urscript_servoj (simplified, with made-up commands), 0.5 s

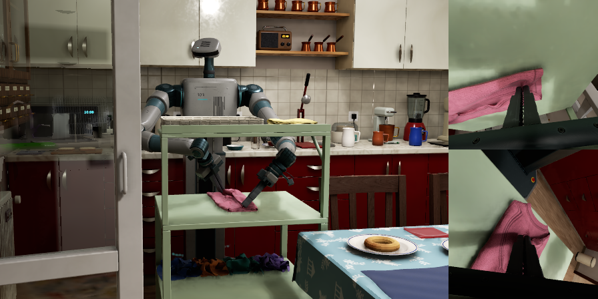R joints 61 27 -78 88 -79 78 -158, 523 -24 839, -40 45 -80, -38 71 59, 3. L joints 59 11 -48 41 86 -73 95, 776 33 824, 1 -67 -74, 99 -8 9, 3. Torso joints 750. Base. Camera 2793 -467 1301, -97 20 -12, 20 98 1
right: servoj([1.0642, 0.4796, -1.3568, 1.5300, -1.3868, 1.3547, -2.7519])
right: rq_move(249)
left: servoj([1.0264, 0.1913, -0.8432, 0.7081, 1.5025, -1.2817, 1.6597])
left: rq_move(248)
set_torso([0.750])
set_base([0.000, 0.000, 0.0000])

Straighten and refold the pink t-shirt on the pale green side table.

right: servoj([1.0624, 0.4799, -1.3564, 1.5269, -1.3848, 1.3547, -2.7566])
right: rq_move(216)
left: servoj([1.0252, 0.1909, -0.8436, 0.7098, 1.5011, -1.2806, 1.6611])
left: rq_move(252)
set_base([0.000, 0.000, 0.0003])
